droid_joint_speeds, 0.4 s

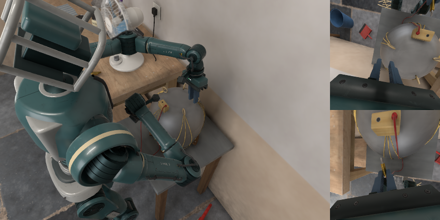R joints 48 17 -77 130 -142 100 81, 301 30 272, 28 26 -92, 27 -95 -18, 10. L joints 83 5 -76 69 -94 91 -118, 506 -55 367, -5 -19 -98, 1 98 -19, 22. Torso joints 480. Base. Camera -4 -539 1118, 38 51 -77, 83 -56 4

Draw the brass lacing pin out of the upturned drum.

[0.11, 0.30, 0.06, 0.14, -0.04, -0.08, 0.53, 1.00, -0.01, -0.17, -0.04, -0.30, 0.09, 0.13, -0.51, 0.80, 0.001, 0.000, 0.000, 0.000]
